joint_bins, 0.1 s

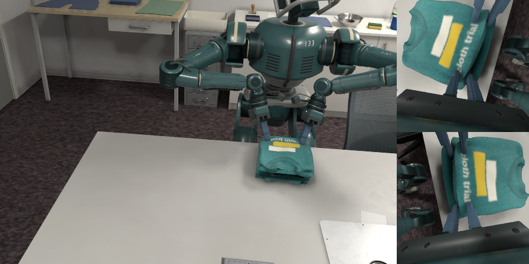R joints 78 45 -96 143 -130 73 6, 322 -69 791, 33 31 -89, 93 4 36, 18. L joints 102 34 -119 141 -131 62 28, 331 57 792, 37 -28 -89, -92 -3 -38, 18. Torso joints 268. Base. Camera 1613 -212 1559, -86 -7 -51, -11 99 3

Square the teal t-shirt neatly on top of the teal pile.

128 128 128 127 129 128 127 31 128 128 128 128 128 128 128 31 128 128 128 128
